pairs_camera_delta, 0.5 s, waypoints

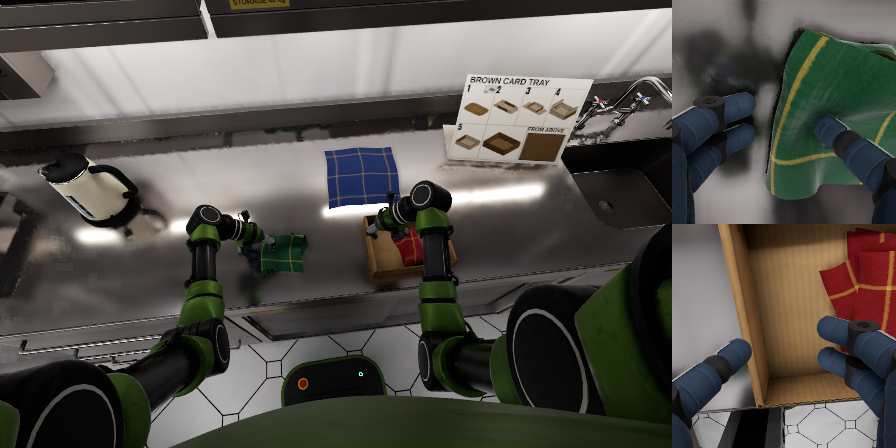R 147 33 912, -1 38 93, 100 -9 5, 44, tips 0 -31 145, 12 30 146, -12 30 146. L -240 86 986, 16 46 88, 98 -20 -7, 39, tips 0 29 146, 12 -27 146, -12 -27 146. Base. Camera 927, 0 -48 -88

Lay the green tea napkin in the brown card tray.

R: position x=+0 y=+0 z=+0 grip=-1 thumb thumb_x=+0 thumb_y=+0 thumb_z=+0 index index_x=+0 index_y=+0 index_z=+0 middle middle_x=+0 middle_y=+0 middle_z=+0 | L: position x=+2 y=-42 z=-53 rotation rx=-0.6 ry=-1.9 rz=+1.0 grip=+19 thumb thumb_x=+0 thumb_y=+9 thumb_z=-1 index index_x=+0 index_y=-10 index_z=+0 middle middle_x=+0 middle_y=-10 middle_z=+0
